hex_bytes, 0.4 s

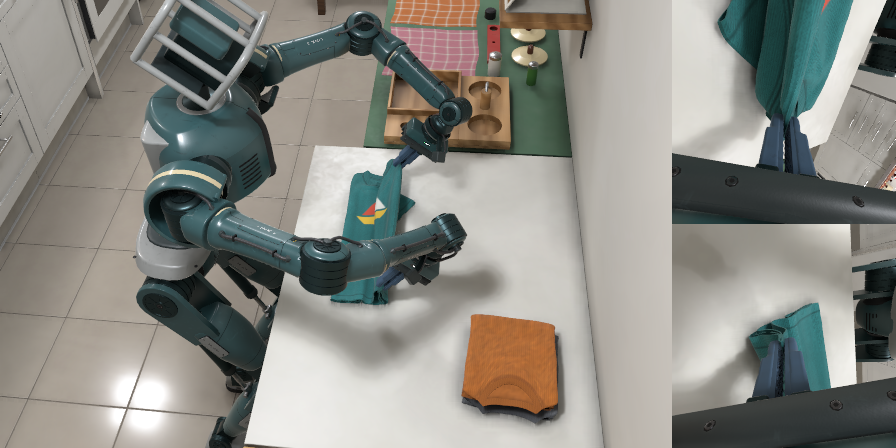R 40 1311 1140, -60 79 9, -79 -61 11, 4. L 96 1310 1529, -61 79 8, -78 -62 11, 4. Base. Camera 2177, -3 70 71, 100 5 0

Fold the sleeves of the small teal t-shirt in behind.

80670579D7DF800800F097FD7147A07E2802800F13800800800
